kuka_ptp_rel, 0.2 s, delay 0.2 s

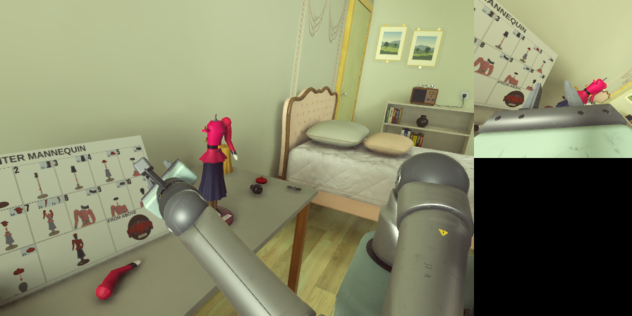R joints -98 112 -96 118 -118 -24 -4, 559 167 235, 83 -55 -5, -35 -59 73, 46. Torso joints 470. Base. Camera 74 651 487, 49 -82 -29, -85 -52 7

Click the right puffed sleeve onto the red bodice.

PTP_REL {A1 -0.54, A2 -0.17, A3 1.24, A4 -5.07, A5 -5.63, A6 -4.76, A7 15.53}
SET_torso({t1 1.3})
